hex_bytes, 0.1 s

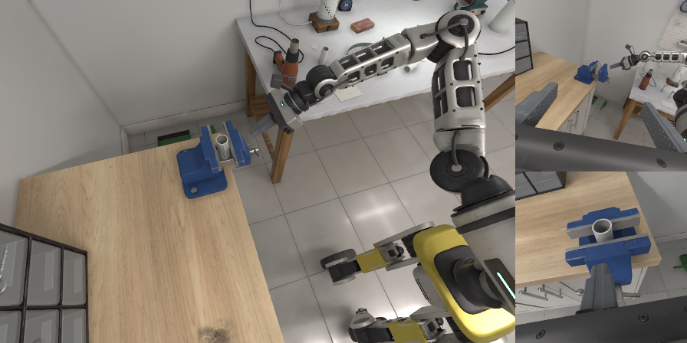R 11 561 412, -74 61 -26, -34 0 94, 0. L 285 342 -129, -57 21 79, 81 1 58, 110. Camera 715, 3 89 46, 100 -3 0

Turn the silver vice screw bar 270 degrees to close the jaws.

7D1800822800800800FFF800800800800800800000
